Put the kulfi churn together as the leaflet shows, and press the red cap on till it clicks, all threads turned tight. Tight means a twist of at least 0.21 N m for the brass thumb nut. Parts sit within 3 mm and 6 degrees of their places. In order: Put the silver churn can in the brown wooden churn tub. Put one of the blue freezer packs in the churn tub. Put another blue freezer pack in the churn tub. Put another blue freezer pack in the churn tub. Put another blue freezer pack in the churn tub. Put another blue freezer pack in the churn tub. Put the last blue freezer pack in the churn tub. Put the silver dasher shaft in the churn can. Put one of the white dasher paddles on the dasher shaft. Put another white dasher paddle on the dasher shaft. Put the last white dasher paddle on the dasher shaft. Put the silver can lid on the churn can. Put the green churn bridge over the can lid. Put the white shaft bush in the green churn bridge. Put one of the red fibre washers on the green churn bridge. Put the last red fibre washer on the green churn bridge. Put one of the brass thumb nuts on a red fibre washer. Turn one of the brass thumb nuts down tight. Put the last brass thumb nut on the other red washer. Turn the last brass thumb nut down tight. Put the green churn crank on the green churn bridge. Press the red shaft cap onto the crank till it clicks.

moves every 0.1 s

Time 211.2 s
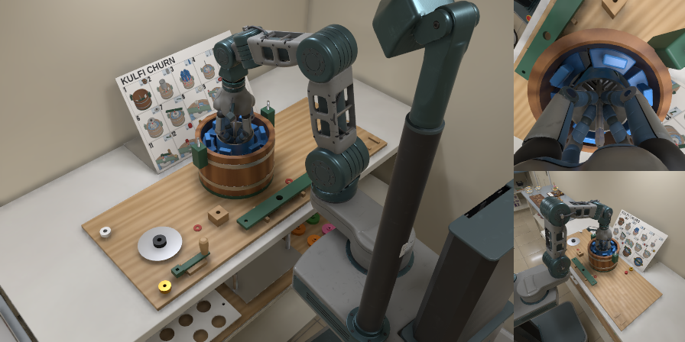C542 R488720528500600500434500575014t500484657i517500658m500517658r483500657e537630482

Rt500496500i504500500m500504500r496500500
Rt500495499i506500499m500506499r495500499
Rt500494500i506500499m500506499r494500500
Rt500496500i504500500m500504500r497500501
Ri501500500m500501500
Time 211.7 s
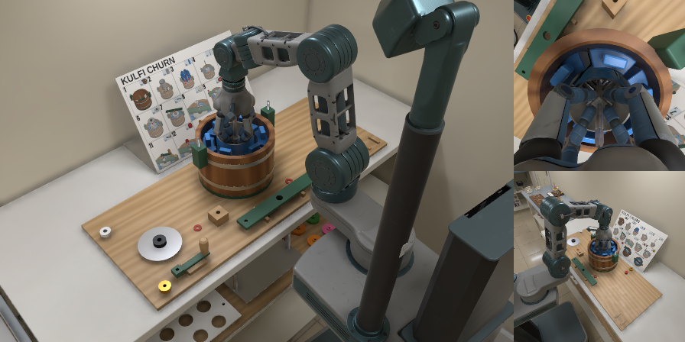C542 R488720528500600500434500575028t500476657i524500657m500524657r477500657e537630482

hold
hold
R500494500t500490500i510500500m500510500r490500500e505500501
R500486500
R501473500
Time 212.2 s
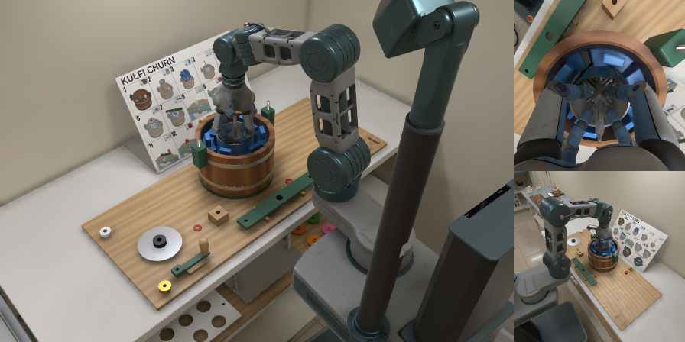C542 R488716528500600500434500575044t500468657i531500657m500531657r469500657e539630482

R500462500
R499453500
R499453498r499500500
R496470486
R491491472
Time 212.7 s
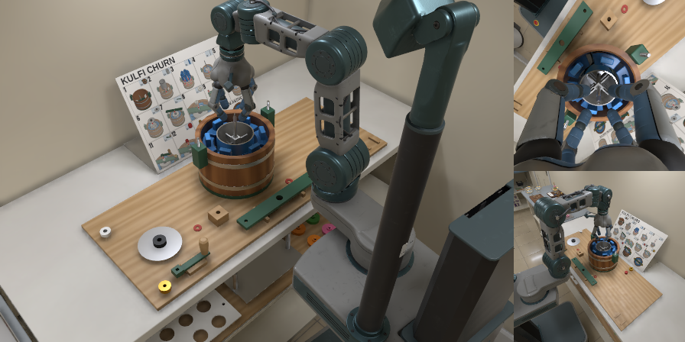C542 R487696524500600500434500575048t500466657i534500657m500534657r467500657e542629478

R488510462
R486520457
R486524455
R485524455
R483524456
